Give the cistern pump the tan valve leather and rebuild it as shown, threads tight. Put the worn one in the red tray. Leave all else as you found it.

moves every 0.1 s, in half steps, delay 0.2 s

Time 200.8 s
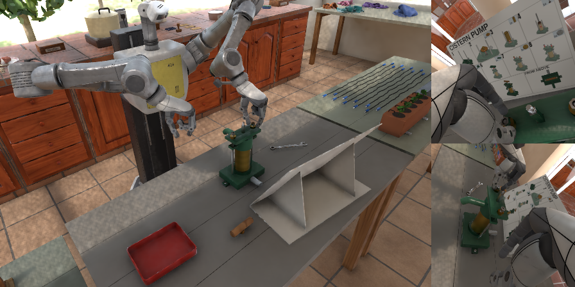C535 R470629448500600501598500518012t515531635i517571636m507547580r489543571e360584457 L530639479501600502419500559010t516468634i517430636m507453574r489456568e530554573

L502498504496602504500i499500500m500500502
L502496502498596502500m500500502r500500501
L502496502498592502500m500500502e558572518
L500496500498590502500m499500502e573614504
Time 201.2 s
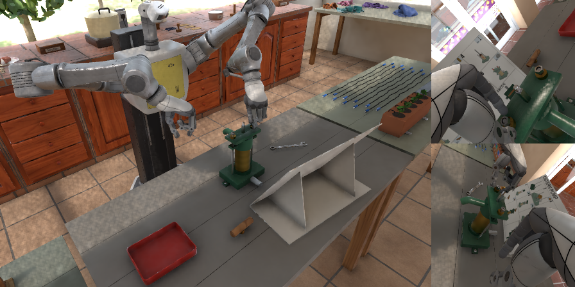C535 R470629448500600500598500518012t515531635i517571636m507547580r489543571e360584457 L530640480501600501483499599011t515468635i516430636m507453578r489457571e544560587

L502498502498592504500e571644485
L504500504500604504500
L502500506502612502500
L498498504502618502500
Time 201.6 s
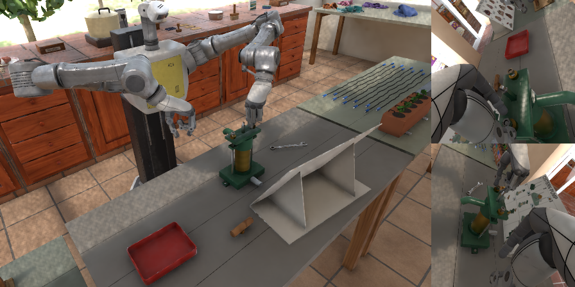C535 R470629448500600500598500518012t515531635i517571636m507547580r489543571e360584457 L530639479501600500547500588010t515468635i516430636m506453580r489457571e556580588

L496498502502618502500
L498500502502618504500e434538373
L498500502502606502500
L496498504502564502500e444502424
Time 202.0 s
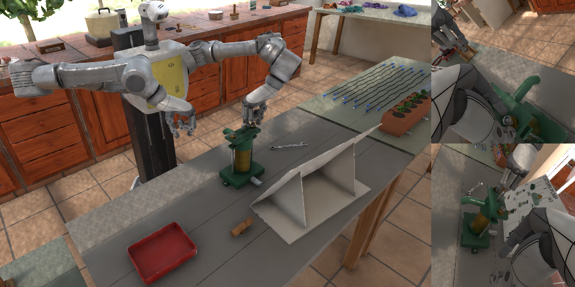C535 R470629448500600500598500518012t515531635i517571636m507547580r489543571e360584457 L531639479501600499597499525010t515468635i516430636m506453580r489457571e555597572

hold
hold
hold
hold
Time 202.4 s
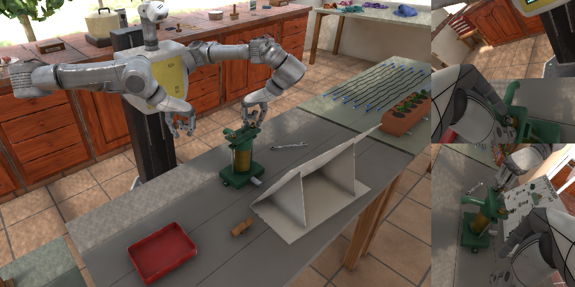C535 R470629448500600501598500518012t515531635i517571636m507547580r489543571e360584457 L530639479499600499599500487010t515468635i516430636m506453580r489457571e546598558

Lt500498500i500501500
Lt501495500i501505500
Lt501494500i501506500
L500498504500502500500t501494500i501506500
